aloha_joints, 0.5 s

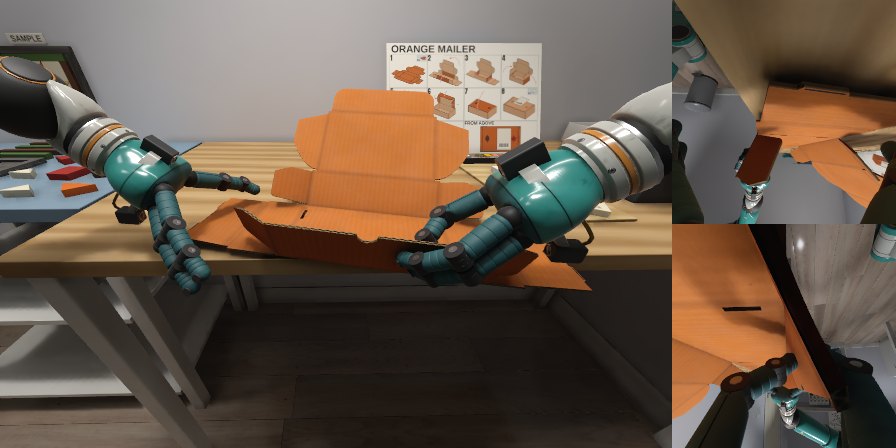R joints 98 75 -112 124 -47 4 26, 403 -85 836, 15 76 -64, -98 17 -2, 0, tips 0 7 141, 12 17 145, -12 23 146. L joints 81 72 -86 101 -39 35 6, 464 125 825, 0 -77 -64, 100 -1 1, 126, tips 0 101 126, 12 -101 129, -12 -101 129. Torso joints 439. Base. Head 0 32. Camera 194 0 999, 85 0 -53, 0 -100 0
[1.410, 1.264, -1.507, 1.766, -0.675, 0.617, 0.113, 1.00, 0.000, 0.101, 0.126, 0.012, -0.101, 0.129, -0.012, -0.101, 0.129, 1.719, 1.306, -1.961, 2.158, -0.828, 0.074, 0.448, 0.00, 0.000, 0.007, 0.141, 0.012, 0.017, 0.145, -0.012, 0.023, 0.146, 0.439, 0.000, 0.000, 0.000, -0.001, 0.557]

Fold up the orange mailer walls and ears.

[1.391, 1.286, -1.494, 1.766, -0.663, 0.635, 0.087, 1.00, 0.000, 0.103, 0.124, 0.012, -0.102, 0.129, -0.012, -0.103, 0.128, 1.591, 1.311, -1.785, 2.088, -0.803, 0.248, 0.342, 0.00, 0.000, 0.024, 0.128, 0.012, -0.002, 0.137, -0.012, 0.005, 0.139, 0.439, 0.000, 0.000, 0.000, 0.000, 0.557]
